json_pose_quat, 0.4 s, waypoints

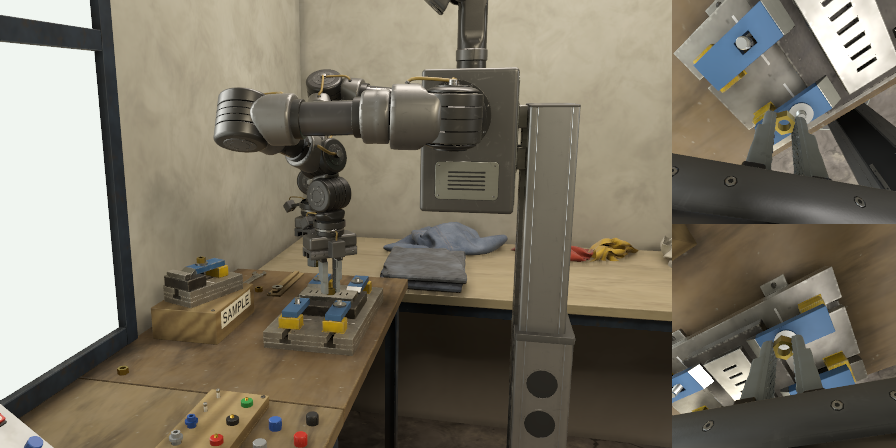R 430 -103 127, 0 -1 -100, -23 -97 1, 18. L 336 93 123, 0 0 -100, -77 -64 0, 18. Base. Camera -6 1362 542, 24 -95 -21, -97 -25 -1
{"right": {"position": [0.430, -0.103, 0.127], "rotation": [0.003, 0.993, -0.116, -0.001], "gripper": 0.018}, "left": {"position": [0.336, 0.093, 0.123], "rotation": [0.001, 0.906, -0.423, 0.001], "gripper": 0.018}, "base": [0.000, 0.000, 0.000]}

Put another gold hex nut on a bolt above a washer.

{"right": {"position": [0.430, -0.102, 0.127], "rotation": [0.003, 0.993, -0.116, 0.000], "gripper": 0.000}, "left": {"position": [0.326, 0.072, 0.126], "rotation": [0.003, 0.905, -0.425, 0.000], "gripper": 0.000}, "base": [0.000, 0.000, 0.001]}
